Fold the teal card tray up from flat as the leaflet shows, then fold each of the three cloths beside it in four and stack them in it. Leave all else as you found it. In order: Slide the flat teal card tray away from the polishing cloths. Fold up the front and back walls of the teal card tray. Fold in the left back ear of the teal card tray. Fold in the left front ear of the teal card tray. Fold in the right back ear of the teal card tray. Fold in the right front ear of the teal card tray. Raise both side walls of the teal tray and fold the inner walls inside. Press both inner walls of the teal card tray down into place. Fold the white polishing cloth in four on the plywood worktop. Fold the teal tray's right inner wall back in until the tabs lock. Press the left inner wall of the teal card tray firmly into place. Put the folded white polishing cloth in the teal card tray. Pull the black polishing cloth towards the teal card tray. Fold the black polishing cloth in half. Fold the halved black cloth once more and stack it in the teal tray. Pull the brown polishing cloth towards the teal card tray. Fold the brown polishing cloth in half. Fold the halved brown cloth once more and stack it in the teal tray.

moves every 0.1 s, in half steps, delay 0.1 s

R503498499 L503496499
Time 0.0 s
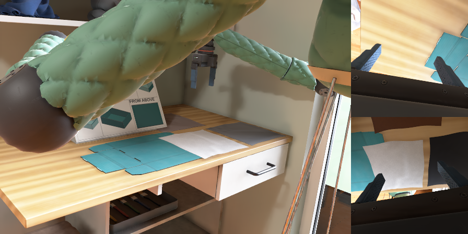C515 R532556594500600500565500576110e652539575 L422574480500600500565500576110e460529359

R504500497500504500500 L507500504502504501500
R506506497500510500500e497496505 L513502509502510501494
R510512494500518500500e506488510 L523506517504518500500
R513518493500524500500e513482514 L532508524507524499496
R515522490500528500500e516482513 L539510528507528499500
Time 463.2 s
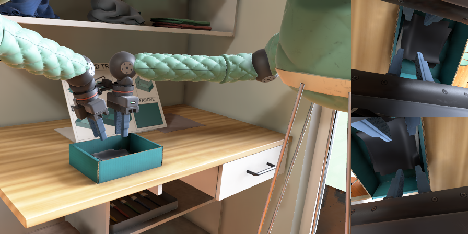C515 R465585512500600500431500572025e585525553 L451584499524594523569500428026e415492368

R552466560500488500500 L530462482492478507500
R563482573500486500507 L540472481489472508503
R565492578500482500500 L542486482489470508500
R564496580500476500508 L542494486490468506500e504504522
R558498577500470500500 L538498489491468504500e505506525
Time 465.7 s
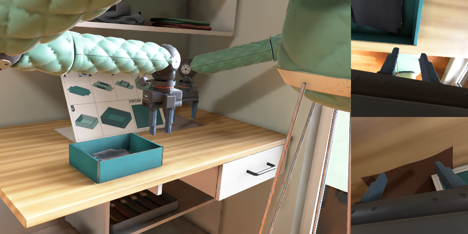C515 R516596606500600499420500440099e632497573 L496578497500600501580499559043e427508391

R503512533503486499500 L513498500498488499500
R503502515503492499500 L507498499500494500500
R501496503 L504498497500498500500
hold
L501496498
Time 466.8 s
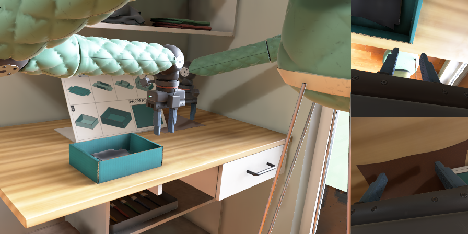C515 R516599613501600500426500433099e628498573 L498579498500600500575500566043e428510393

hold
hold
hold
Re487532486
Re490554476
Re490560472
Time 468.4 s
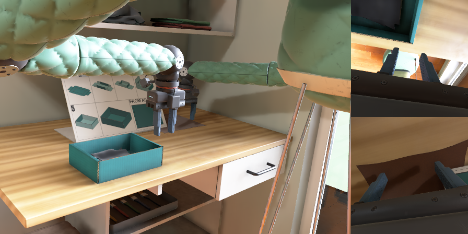C515 R516599612501600500426500433099e629528557 L498579498500600500575500566043e428511393

hold
hold
hold
R503510495
R504524493501500503500
R504526493
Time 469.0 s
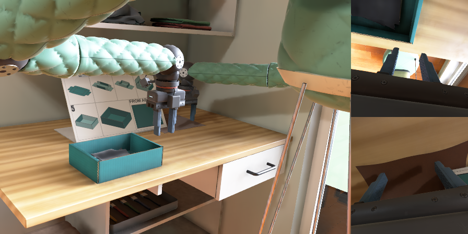C515 R516602612500600500426500433099e629529555 L498579498500600500575500566043e428510393

R504520497
R501512498
R499508497
R499502497
R501500498
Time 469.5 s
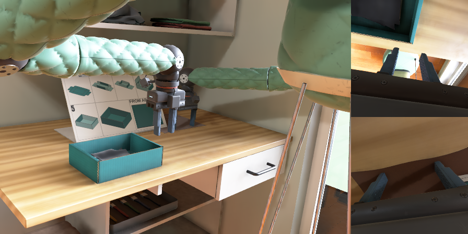C515 R516606612500600500426500433099e629530555 L498579498500600500575500566043e428510393

hold
hold
R503498495
R507498490
R511498488
R513498484
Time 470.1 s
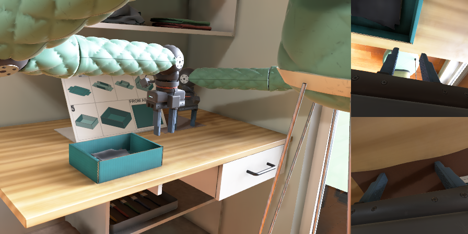C515 R517606611500600500426500433099e630530554 L498579498500600500575500566043e428510393

R515498481
R515498481e500510491
R509498487
R504498493
hold
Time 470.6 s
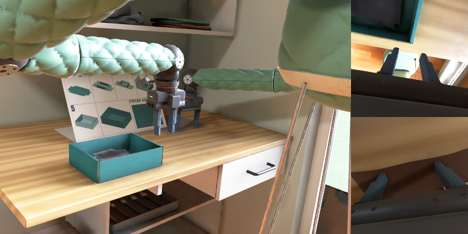C515 R520606608499600500426500433099e634531553 L498579498500600500575500566043e428510393

hold
R506498489
R514498483
R521498473
R527498467
R528498461
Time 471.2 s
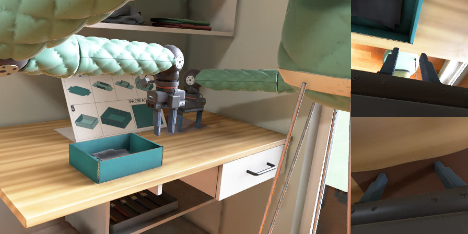C515 R523606604500600500426500433099e637531553 L498579498500600500575500566043e428510393

R527500458
R528498456
R529500454
R525500454
R526500452
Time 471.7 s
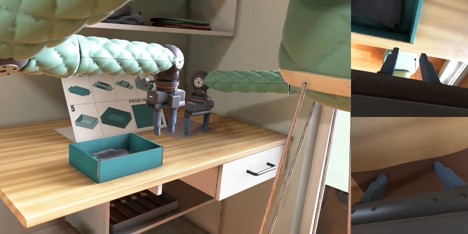C515 R530606594499600501426500433099e648531551 L498579498500600500575500566043e428510393

R524500452
R522500451
R519500451
R518500450e512512486
R516500450
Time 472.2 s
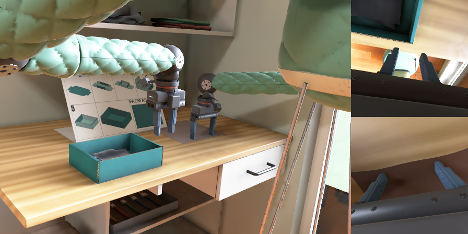C515 R536606580499600501426500433099e658531548 L498579498500600500575500566043e428510393

R514500449
R513500446
R512500445
R509500446
R508500447
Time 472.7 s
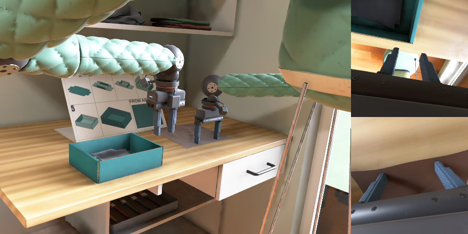C515 R539606569499600501426500433099e662531546 L498579498500600500575500566043e428510393

R508500447
R508500447
R506500447
R504500446
R503500445
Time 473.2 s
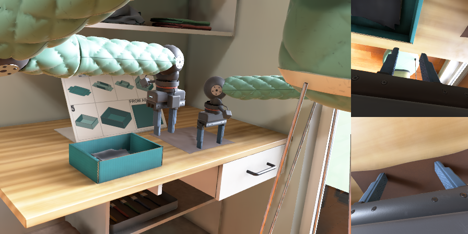C515 R541606556499600501426500433099e665532544 L498579498500600500575500566043e429510393

R502500446e494520485
R501500448e492522485
R499500447
R498500449
R497500455
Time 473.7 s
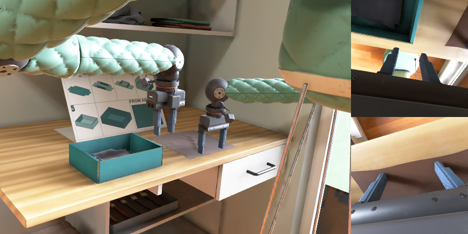C515 R541606543500600500426500433099e666535541 L498579498500600500575500566043e428511393

R497500467
R497500476
R499500486
hold
hold
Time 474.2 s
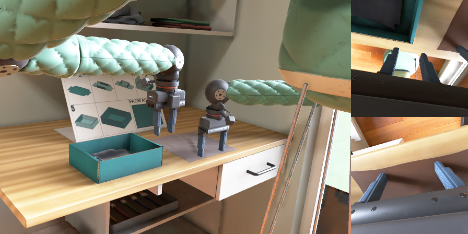C515 R540606537500600500426500433099e666537539 L498579498500600500575500566043e428511393

hold
R501484498
R497468501500500500490
R484456516
R471452532500500500482
R457462550500502500500e451506515
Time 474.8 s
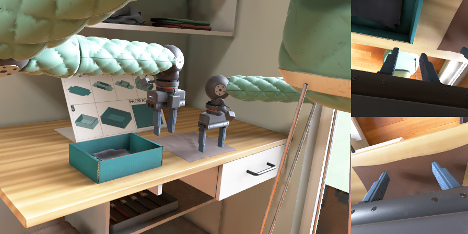C515 R539601538500600500426500433089e665536541 L498579498500600500575500566043e428511393

R450476559500502500491e441512512 L503498499
R445488564 L514498508
R445494564500502500492 L528500520
R444496565 L545504531500502500500
R445496564500502500492 L554506538e532512563
